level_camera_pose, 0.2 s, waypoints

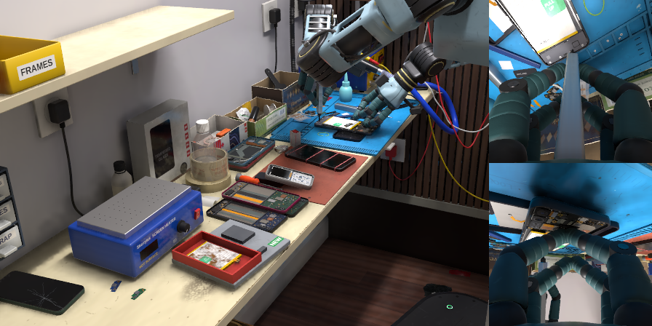R 273 605 1542, -71 70 6, -7 1 -100, 0, tips 17 -9 128, 19 1 126, -19 6 130, -19 -4 129. L 162 567 1622, -3 99 10, -89 2 -46, 7, tips 18 13 131, 19 -10 131, -19 -5 130, -19 5 130. Base. Camera 645, -2 42 91, 100 5 0
R568651636429570506493501400000t500500500i500500500m500500500r500500500 L540642656497599510411502454007t500500500i500500500m500500500r500500500 B500500500

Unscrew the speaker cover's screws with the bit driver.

R568654636429571505493500400000t502510496i500487493m500480488r500518489 L539642655494599509427502432000t500485493i499526485m500520488r500480488
